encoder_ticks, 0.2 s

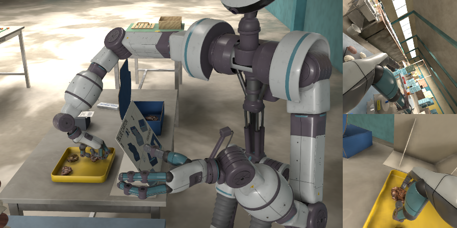R joints 5 87 -40 89 108 -78 -130, 234 -683 9, -16 -19 -97, -58 81 -6, 28, tips 24 25 134, 24 94 139, 9 54 86. L joints 17 13 -3 130 38 -46 84, 633 91 451, 41 -91 11, -91 -40 8, 119, tips 21 13 152, 30 -130 154, 6 -130 154. Torso joints 563. Base. Camera 1191 737 942, -67 -64 -39, -69 73 -1
2105,3043,1590,3056,3278,1161,566,28,24,25,134,24,94,139,9,54,86,2241,2191,2016,3523,2485,1522,3006,119,21,13,152,30,-130,154,6,-130,154,563,0,0,2048

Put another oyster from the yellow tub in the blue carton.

2103,3054,1589,3065,3284,1166,567,12,24,30,133,24,91,139,9,54,87,2242,2191,2016,3524,2485,1522,3006,119,21,13,152,30,-130,154,6,-130,154,563,0,0,2048
